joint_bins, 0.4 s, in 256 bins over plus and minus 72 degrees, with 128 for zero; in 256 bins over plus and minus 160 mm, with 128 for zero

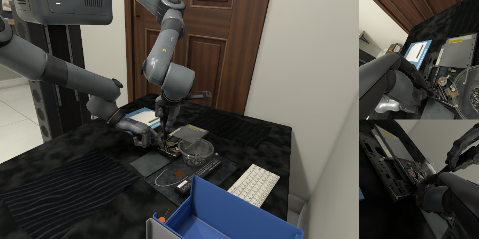R joints 46 33 -98 98 162 55 -88, 419 6 511, 30 2 -95, 82 50 27, 0, tips 35 77 94, 30 110 120, 6 40 65, -13 37 60. L joints 67 13 -86 60 95 -103 -159, 486 45 619, -8 -3 -100, 79 -62 -5, 7, tips 17 -34 123, 24 -57 124, 6 -59 124, -14 -43 56. Torso joints 526. Base. Camera 883 -468 960, -50 74 -44, 81 59 7

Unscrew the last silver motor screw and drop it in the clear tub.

128 128 128 128 128 128 128 0 128 128 128 128 128 128 128 128 128 128 128 128 128 129 128 130 128 127 129 0 128 128 128 128 128 128 128 128 128 128 128 128 128 128 128 128
